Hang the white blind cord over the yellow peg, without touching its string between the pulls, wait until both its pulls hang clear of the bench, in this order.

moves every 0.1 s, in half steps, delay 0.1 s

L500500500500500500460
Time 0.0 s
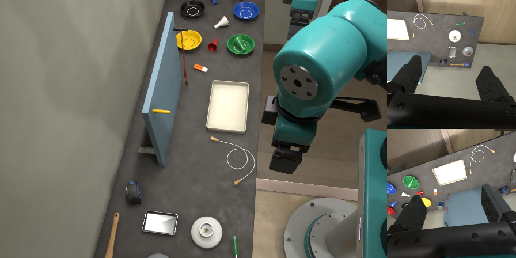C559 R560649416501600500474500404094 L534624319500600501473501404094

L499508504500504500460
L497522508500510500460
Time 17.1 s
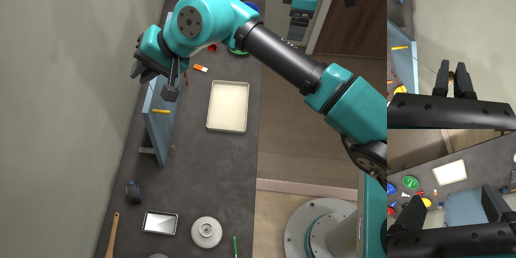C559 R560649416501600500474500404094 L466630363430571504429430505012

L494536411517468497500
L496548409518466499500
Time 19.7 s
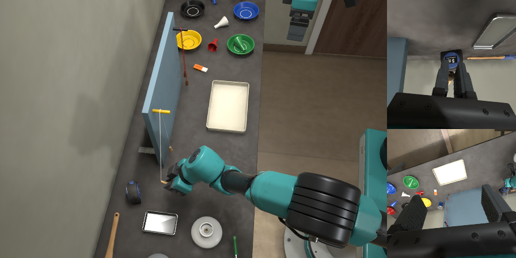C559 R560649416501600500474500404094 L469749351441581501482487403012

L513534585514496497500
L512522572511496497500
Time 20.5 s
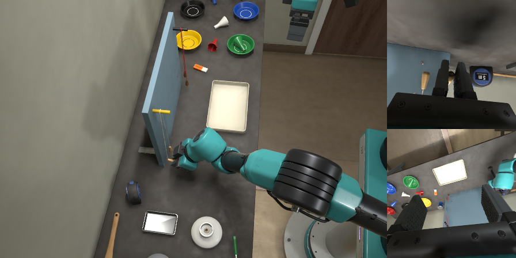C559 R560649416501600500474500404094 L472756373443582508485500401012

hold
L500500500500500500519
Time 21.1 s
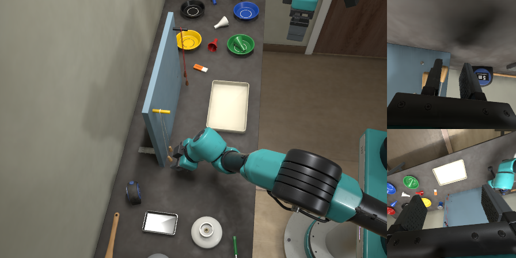C559 R560649416501600500474500404094 L472756373443582509485500401031

hold
L506498500
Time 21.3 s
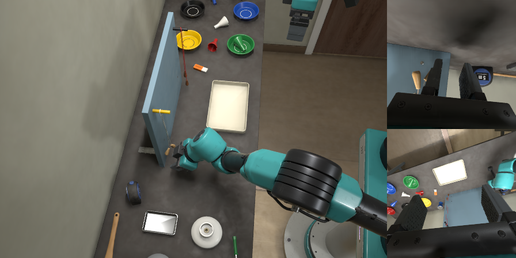C559 R560649416501600500474500404094 L472756373443582509485500401031

L514494497
L530486493
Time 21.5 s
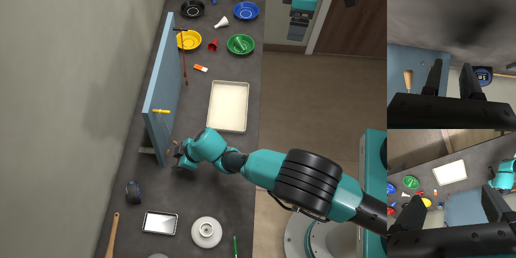C559 R560649416501600500474500404094 L473756373443582509485500401031

L548476487
L561464480
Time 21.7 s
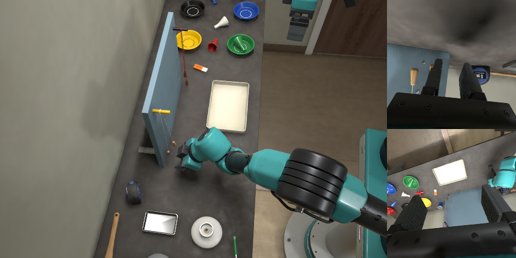C559 R560649416501600500474500404094 L477754372443582509485500401031

L567452471
L567448466500500500540
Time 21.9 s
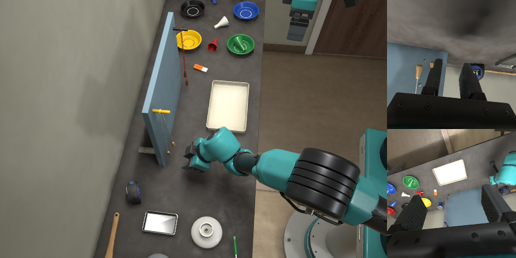C559 R560649416501600500474500404094 L484750369443582509485500401031

L556450466500500500540
L540458472499500499540
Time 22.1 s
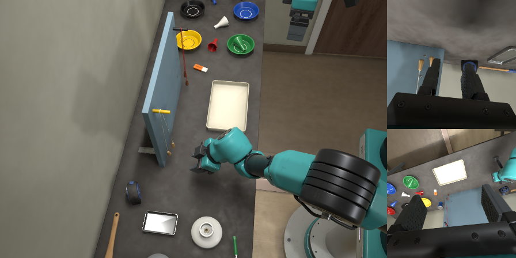C559 R560649416501600500474500404094 L491744365442581509485500401042

L524472482500500497540
L513486490501500499538
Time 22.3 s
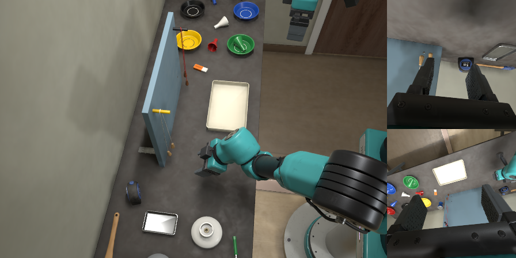C559 R560649416501600500474500404094 L495740363443582508485500401060

L504496496
hold
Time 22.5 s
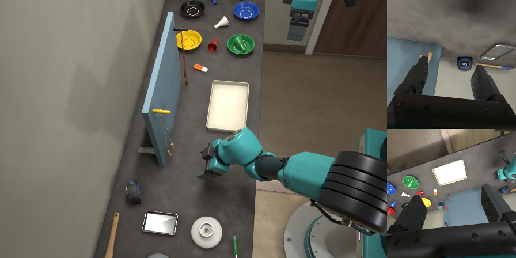C559 R560649416501600500474500404094 L496739362443582509485500401078

hold
hold
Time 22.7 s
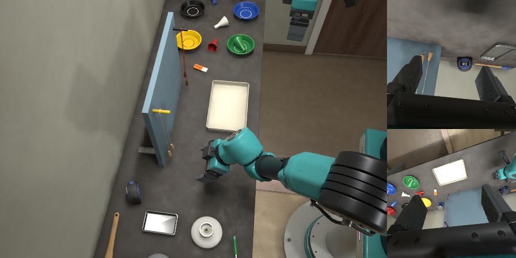C559 R560649416501600500474500404094 L496739362443582509485500401094

hold
hold
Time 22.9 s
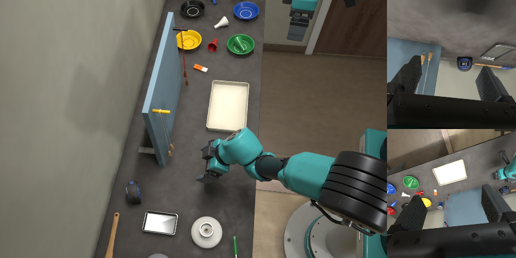C559 R560649416501600500474500404094 L496739362443582509485500401094

hold
hold
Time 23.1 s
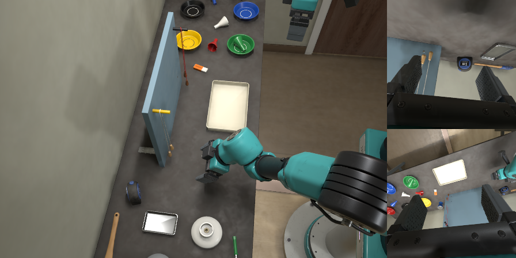C559 R560649416501600500474500404094 L496739362443582509485500401094

hold
hold
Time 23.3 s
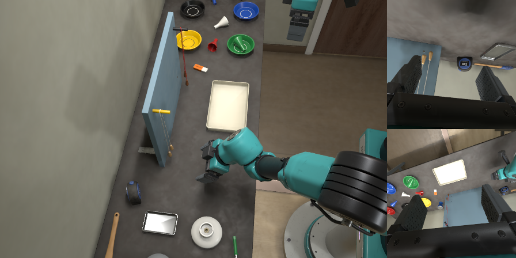C559 R560649416501600500474500404094 L496739362443582509485500401094

hold
hold
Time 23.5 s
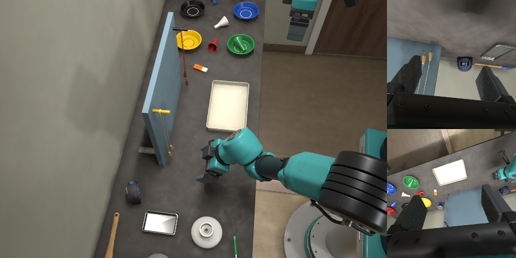C559 R560649416501600500474500404094 L496739362443582509485500401094

hold
hold
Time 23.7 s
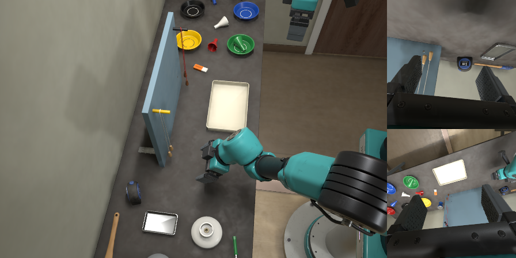C559 R560649416501600500474500404094 L496739362443582509485500401094

hold
hold
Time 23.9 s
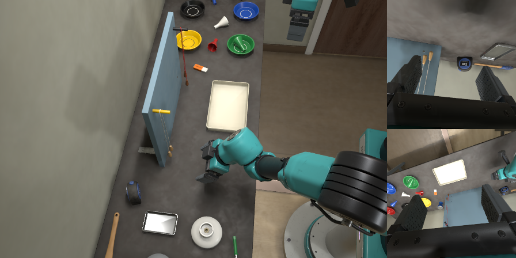C559 R560649416501600500474500404094 L496739362443582509485500401094

hold
hold
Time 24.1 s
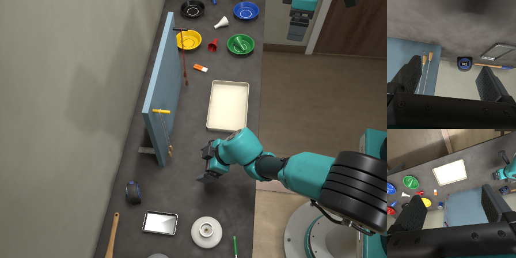C559 R560649416501600500474500404094 L496739362443582509485500401094

hold
hold
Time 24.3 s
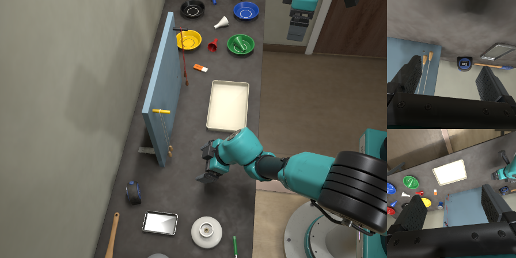C559 R560649416501600500474500404094 L496739362443582509485500401094

hold
hold
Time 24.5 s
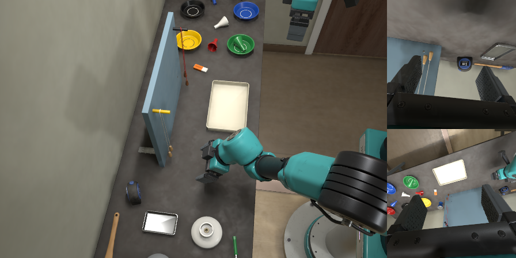C559 R560649416501600500474500404094 L496739362443582509485500401094

hold
hold
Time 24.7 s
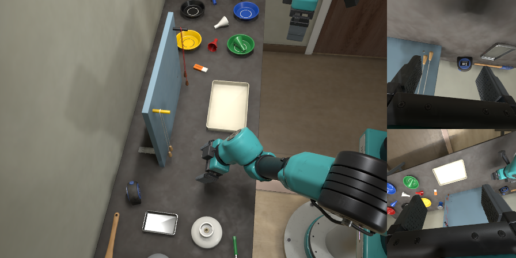C559 R560649416501600500474500404094 L496739362443582509485500401094

hold
hold
